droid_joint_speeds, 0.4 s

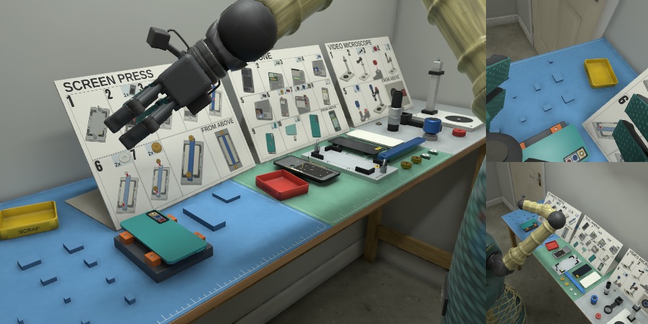R joints 144 34 56 127 69 38 83, 672 34 1078, 68 43 -59, 49 -87 -6, 112. Torso joints 475. Base. Camera 250 504 1262, 40 -84 -37, -90 -43 0

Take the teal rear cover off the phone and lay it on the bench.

[0.01, -0.16, -0.02, -0.02, 0.26, 0.29, 0.28, 0.00, 0.000, 0.000, 0.000, 0.000]
